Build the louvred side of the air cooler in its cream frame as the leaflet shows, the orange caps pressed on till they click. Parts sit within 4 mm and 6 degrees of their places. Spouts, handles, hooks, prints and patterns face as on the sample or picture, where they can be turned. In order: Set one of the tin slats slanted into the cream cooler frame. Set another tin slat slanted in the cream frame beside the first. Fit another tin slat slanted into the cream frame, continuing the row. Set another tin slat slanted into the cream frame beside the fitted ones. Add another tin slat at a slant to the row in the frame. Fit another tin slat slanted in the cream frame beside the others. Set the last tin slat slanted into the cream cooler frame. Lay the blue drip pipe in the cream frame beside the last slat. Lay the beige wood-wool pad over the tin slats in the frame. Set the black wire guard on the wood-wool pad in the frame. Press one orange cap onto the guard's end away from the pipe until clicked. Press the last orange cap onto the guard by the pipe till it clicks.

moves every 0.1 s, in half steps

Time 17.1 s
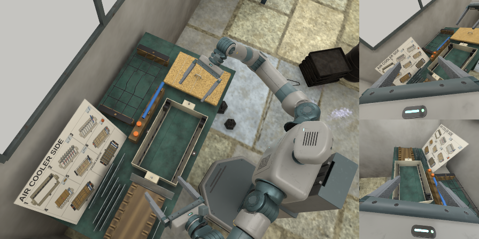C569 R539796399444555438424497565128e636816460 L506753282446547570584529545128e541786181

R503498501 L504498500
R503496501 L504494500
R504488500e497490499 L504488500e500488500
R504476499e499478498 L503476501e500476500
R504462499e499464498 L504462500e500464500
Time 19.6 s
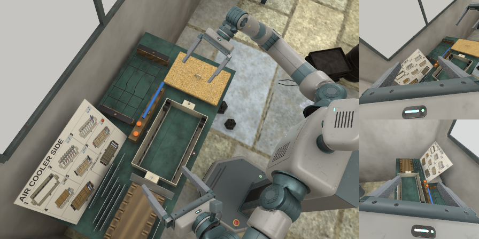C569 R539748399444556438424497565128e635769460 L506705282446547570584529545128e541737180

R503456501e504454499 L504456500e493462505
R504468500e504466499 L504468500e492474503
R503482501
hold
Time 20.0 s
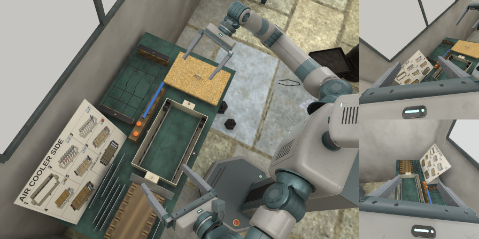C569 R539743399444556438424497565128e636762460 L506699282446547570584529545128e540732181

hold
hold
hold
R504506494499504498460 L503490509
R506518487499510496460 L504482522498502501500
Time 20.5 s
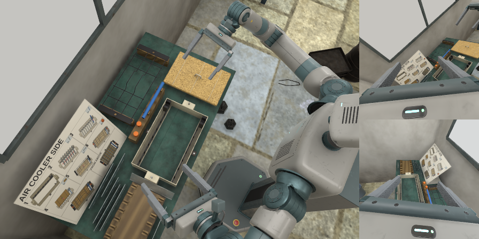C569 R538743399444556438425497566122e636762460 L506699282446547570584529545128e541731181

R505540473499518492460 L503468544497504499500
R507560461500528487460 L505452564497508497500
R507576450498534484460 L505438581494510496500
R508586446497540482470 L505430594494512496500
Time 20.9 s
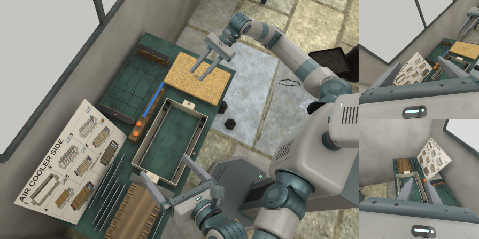C569 R538751394440559446434502575042e637765460 L506693291449550570586529542128e550710176

R508592442497542480500 L503424606494512496500
R506596442499544479500 L501422613497512497500e529316568
R506600440498544477500 L501420617497512497500e512338585
R507600438498544477500 L501420617497514497500
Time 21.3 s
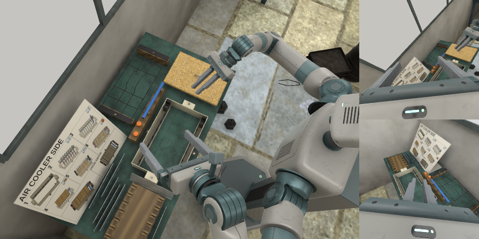C569 R539767384436566460454509588023e635772456 L506681307455554571589528536128e558678184

R509598437498544477500 L502420614494514496500
R513598438499544479500 L503418612494514496500
R516598441499546479500 L506418613494514496500
R522600443499546479500 L506420613496514495500
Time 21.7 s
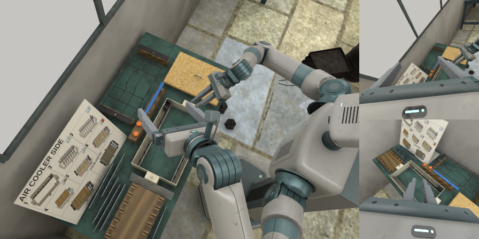C569 R540783374437573475478514597023e626780447 L505669325462558572592526528128e557658201

R524600444498546477500 L505424607497512497500
R527600447498544477500e455544436 L504432597497512497500
R532600450498544477500e456512457 L504446575
R540602451498544477500e454486474 L505460554499506498500
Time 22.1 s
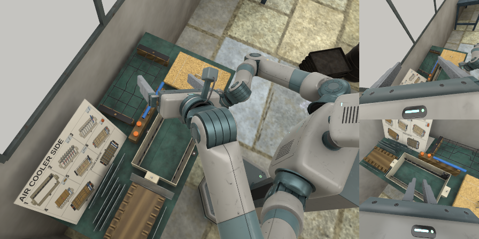C569 R544800366442581489505517599023e619788436 L505658341468561572595525521128e554648217

R545602454498546477500e450474480 L505476530
R547602455498546477500e445472478 L505486513500502500500
R548602457498544477500e443472472
R549602459498544477500e441472467
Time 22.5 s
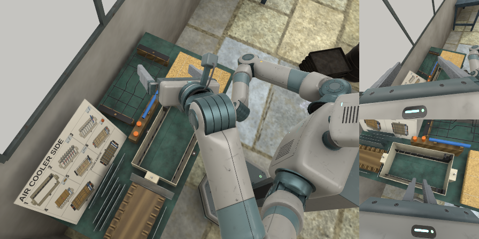C569 R550816358451587502531515594023e610784432 L505655345469561573595524520128e554646222

R549600459499542479500e444478463
R546592464499540479500e449482461
R538572471498532484500e462488465
R528550479498524488500e474492476
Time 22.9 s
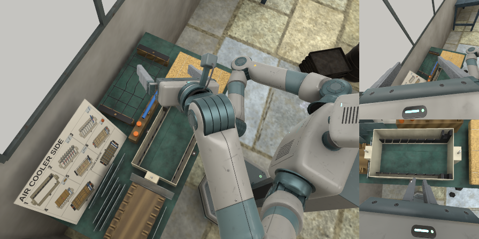C569 R557832352462592511552511584023e602782426 L505655345469561573595524520128e554646222

R519528489e486496486
hold
hold
hold
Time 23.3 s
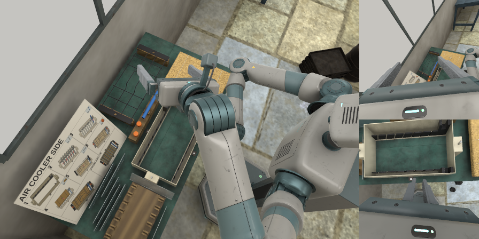C569 R559835350466593513558510581023e600781424 L505655345469561573595524520128e554646222

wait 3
L506498500
R504498500 L509496501
hold
hold
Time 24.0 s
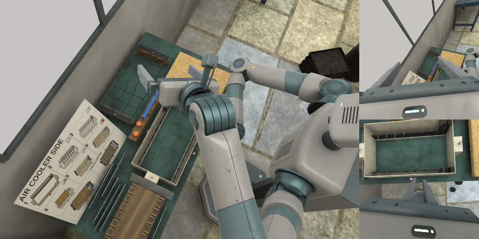C569 R559835350466593512558510581023e600781424 L505655345469561573595524520128e554646222

R504498500
hold
hold
B501501501
B505507504
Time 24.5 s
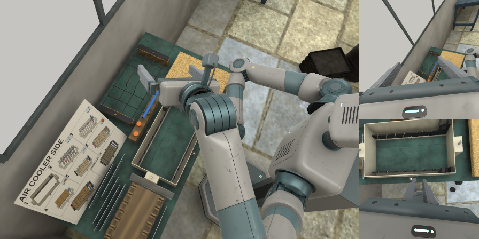C569 R559835350466593512557510581023e600781424 L505655344469561573595525520128e554646221

B513517509
B521529514
B529538519
B534546524
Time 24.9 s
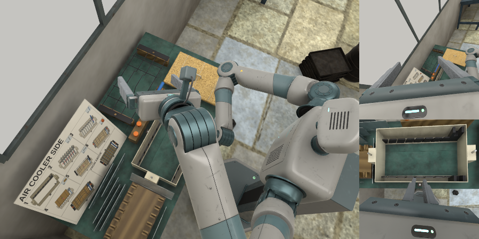C569 R543835341465593511554511584023e584781418 L490655333465561571594525524128e545646214

B537551527
B538553527
B537552526
B535549525
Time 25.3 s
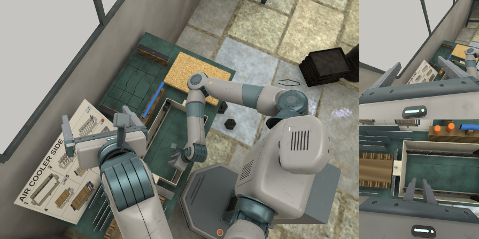C569 R514835321465593508547510588023e550781402 L461655308461561568592524531128e528646195

B531543523
B526535519
B519525514
B511514508
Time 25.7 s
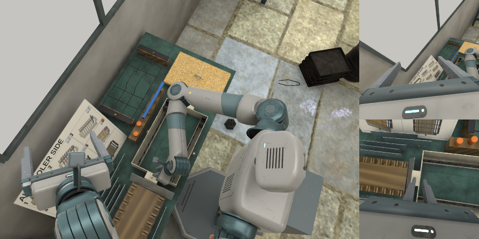C569 R498836308465593507543510590023e527781389 L445656292457561566590524536128e517645181

hold
hold
hold
hold
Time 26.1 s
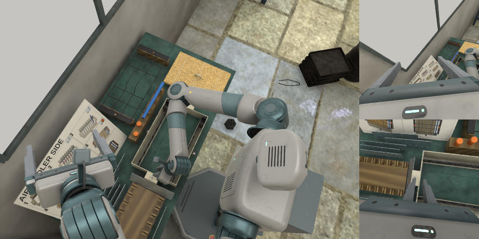C569 R499835309464593506542511590023e526781388 L448654294457561566590525536128e516645181

hold
hold
hold
L509496503
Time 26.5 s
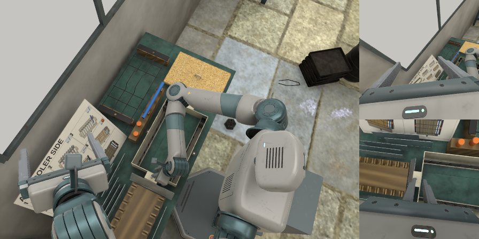C569 R497835308464593506542510590023e525781388 L445655292457561566590524536128e515646180

hold
hold
hold
hold
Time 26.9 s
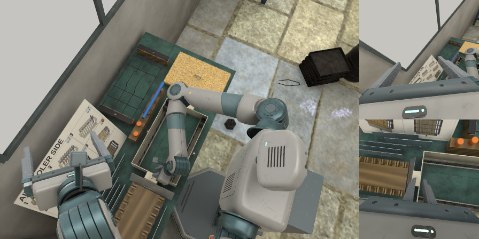C569 R498835308464593506542510590023e525781388 L447655293457561566590525536128e516645180

R500498500
E499500
R504498501 E483501
E455503
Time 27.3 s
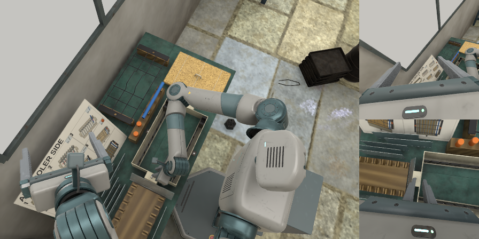C569 R498835308464593506542510590023e525781388 L446655293457561566590524536128e516646180

E425504
E407505
E411505
E436504
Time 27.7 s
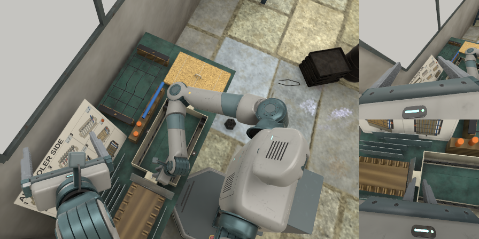C569 R498835308464593506542510590023e525781388 L446655293457561566590524536128e516645180

hold
hold
hold
hold
hold
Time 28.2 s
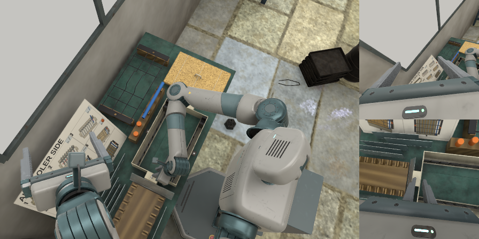C569 R498835308464593506542510590023e525781388 L446655293457561566590524536128e516646180

hold
R508504494496500498500e498496501
R515512484492498496500e497492502
R528526464486498491500e498496501
R542538449478496487500e510512500
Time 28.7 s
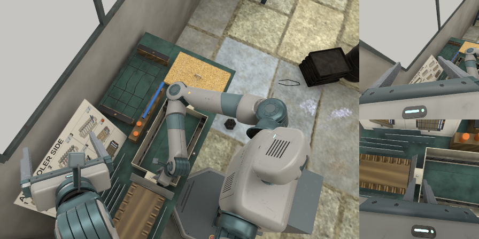C569 R500838305467594502542513590023e525781388 L446655293457561566590524536128e516646180

R543552440474496485500
R536558445471496484500
R520552460475496486500
R508542477482498489500
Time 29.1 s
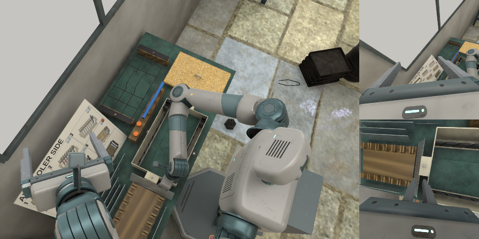C569 R505847296475596487542522588023e529786389 L446655293457561566590524536128e516645180

R503524488488498494500 L505498504
R502512496
hold
hold
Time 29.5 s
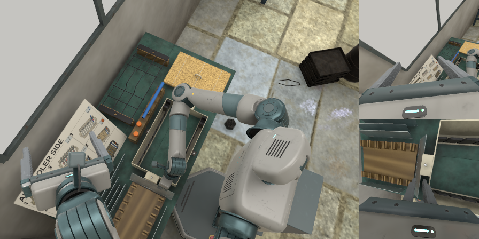C569 R505849295477596484542525587023e532788390 L446655293457561566590524536128e516645180

hold
R502510499
R498522497
R495538494500498500500
R491544492e503512488
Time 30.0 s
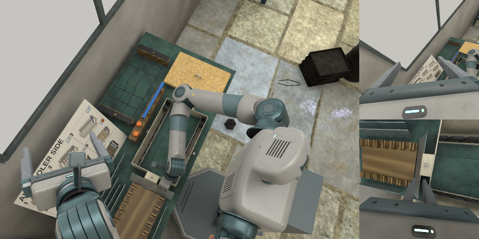C569 R505852295477596484541525588023e533790390 L446655293457561566590524536128e516645180

R491546492
R490542493501500502500
R493534490
R494522489
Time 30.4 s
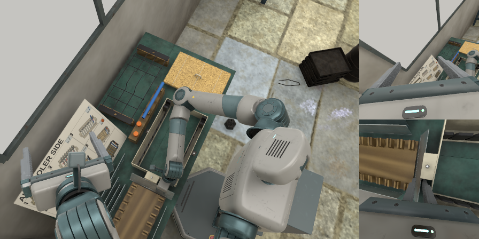C569 R503859293477596484541524588023e533792387 L446655293457561566590524536128e516645180

R495508486
R494500485
R494494485
R494494485
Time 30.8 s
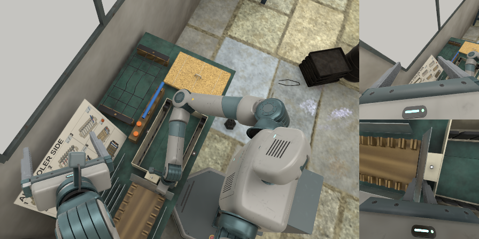C569 R502861291477596484541524588023e533793385 L446655293457561566590524536128e516645180

hold
hold
hold
R503498500500500500477
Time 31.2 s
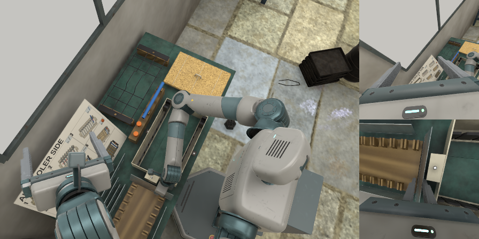C569 R501860290477596484541524588023e532793384 L446655293457561566590524536128e516645180

hold
hold
hold
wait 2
R503488500
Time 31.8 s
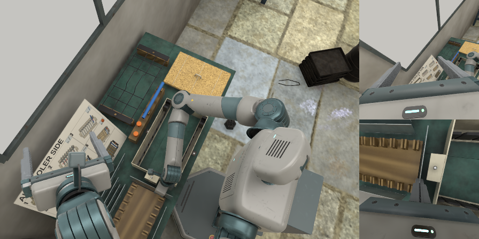C569 R501860289477596484541524588002e532793384 L446655293457561566590524536128e516645180

R503474500
R503446500e480472503
R503424500e471462504
R503406500
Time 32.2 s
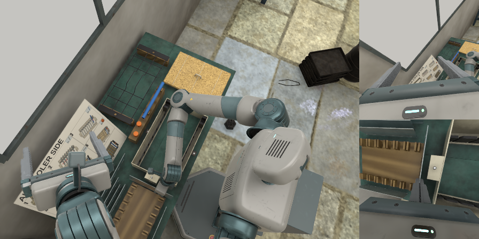C569 R501854289477596484541524588002e529790384 L446655293457561566590524536128e516645180

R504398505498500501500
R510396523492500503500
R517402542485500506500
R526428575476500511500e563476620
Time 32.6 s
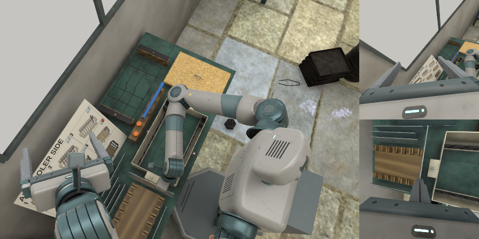C569 R502838292475595481541528587002e527784388 L446655292457561566590524536128e516646180

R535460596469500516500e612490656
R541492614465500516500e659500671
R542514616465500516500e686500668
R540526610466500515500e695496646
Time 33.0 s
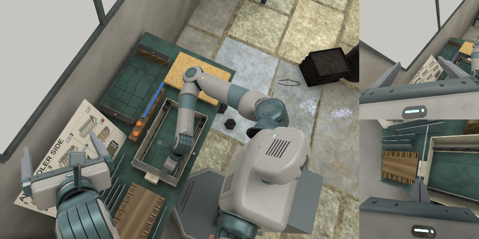C569 R507834308468588465538546580002e548783414 L446655293457561566590524536128e516645180

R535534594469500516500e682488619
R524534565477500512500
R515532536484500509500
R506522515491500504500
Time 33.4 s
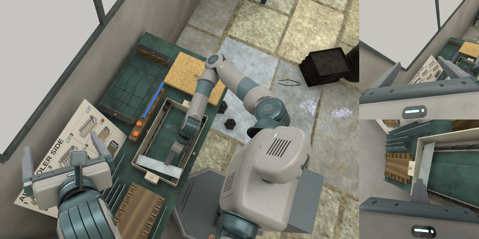C569 R511839320462579453534560573000e572782429 L447655293457561566590525536128e516646180

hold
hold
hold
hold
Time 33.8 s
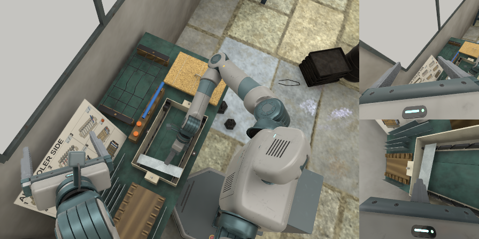C569 R511841321461578451533561571000e575782430 L446655293457561566590524536128e516646180

R502500503496500501532
R500504507493500500500
R497512512484502502500
R494520519477502502500
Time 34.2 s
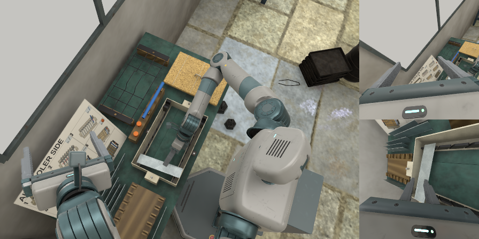C569 R511842322461575447533565568032e578782431 L446655293457561566590525536128e516646180

R492526526468504504500
R491530534464504505500
R489528536464504505500
R490526533466504505500e508460524
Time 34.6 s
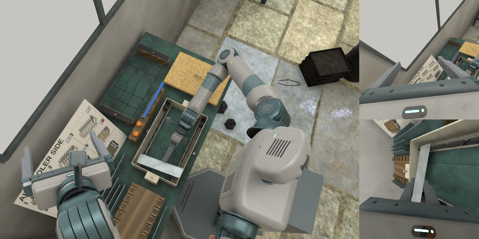C569 R510847327459563434533577554032e586779435 L447655293457561566590525536128e516646180

R490518527472504503500e489460518
R492512519481504502500e480466513
R494506512e485478506
hold
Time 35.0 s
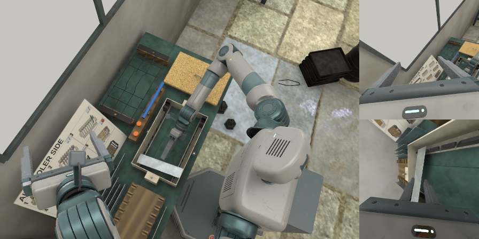C569 R508849330457556429533583545032e585774437 L446655293457561566590524536128e516646180

R503500500498500501500
hold
hold
hold
hold
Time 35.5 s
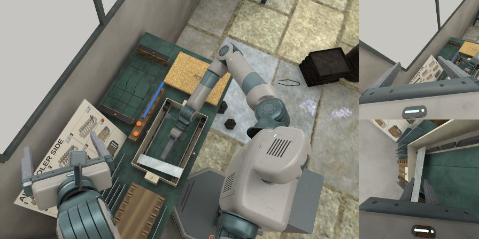C569 R508849331457555429533583544032e585773437 L447655293457561566590525536128e516645180

hold
hold
R502498496
hold
R502498496
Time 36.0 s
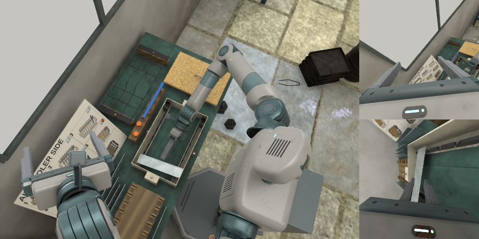C569 R508849330457555429533583544032e585773437 L447655293457561566590525536128e516645180

hold
hold
R496506488
R489514478
R483522468
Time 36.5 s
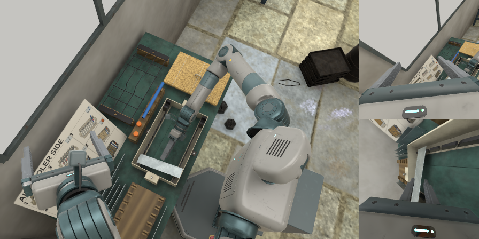C569 R507850329457555429533583544032e584775436 L447655293457561566590525536128e516645180

R481526462
R478526461
R481524464
R484512472
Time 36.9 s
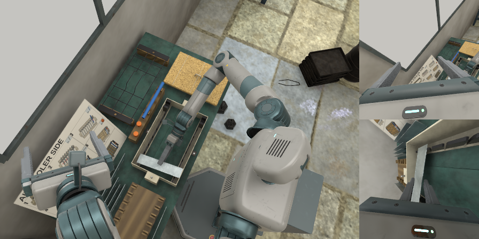C569 R504855323457555429533583544032e581782432 L446655293457561566590525536128e516645180

R489500478
R493486488
R497480492
R498476497e491490504
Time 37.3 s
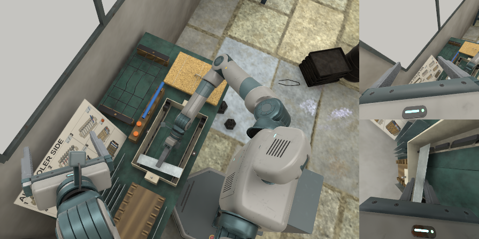C569 R502854321457555429533583544032e581785430 L446655293457561566590525536128e516645180

R497476500
hold
hold
hold
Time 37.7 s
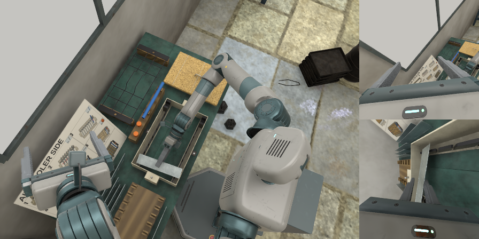C569 R501851321457555429533583544032e580783431 L446655293457561566590524536128e516646180

R503496500500500500468
hold
hold
hold
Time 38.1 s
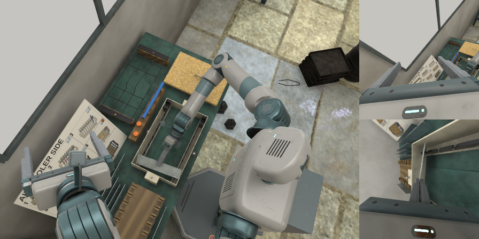C569 R501851321456555428533584544002e580783431 L447655293457561566590525536128e516646180

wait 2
R503490500
R503474500504500499500
R504450502510500500500
R504430505518502501500e506490508
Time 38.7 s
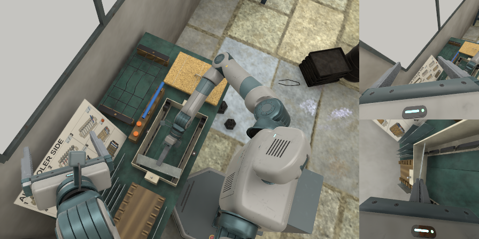C569 R501848321457556429533583545002e581783431 L446655293457561566590524536128e516646180

R506424508531502502500
R506434511540504503500
R505466516545506504500
R504500519544506505500
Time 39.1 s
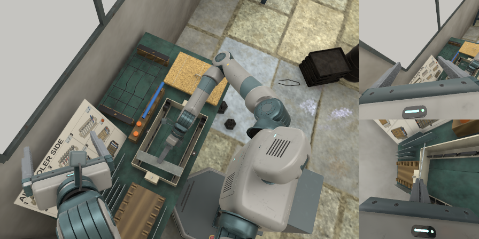C569 R502837322455568442533573560002e580782431 L447655293457561566590525536128e516646180

R502520516535506504500
R503524510524504502500
R504516505514502502500
hold
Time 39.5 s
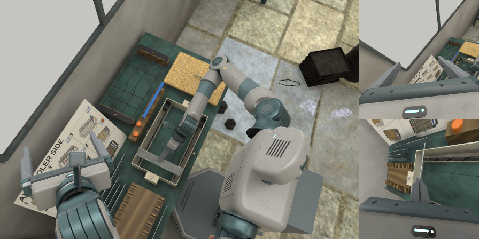C569 R502841325453576455534563570002e577786428 L446655293457561566590524536128e516646180

R503502500503500500500
hold
hold
hold
hold
